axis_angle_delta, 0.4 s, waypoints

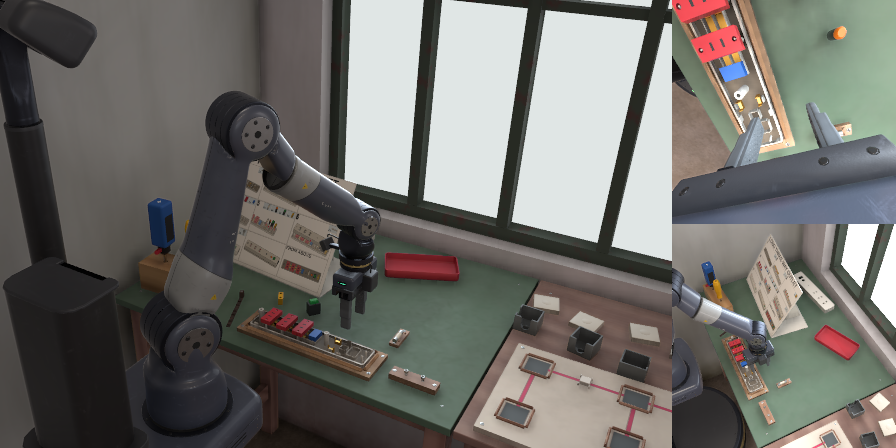R 401 -161 74, 0 0 -100, 100 1 0, 55. Base. Camera -666 -685 882, 79 42 -45, 48 -87 3

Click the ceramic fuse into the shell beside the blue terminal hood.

position: 5.2 -6.9 -2.0; rotation: -0.59 -0.20 0.78 0.2
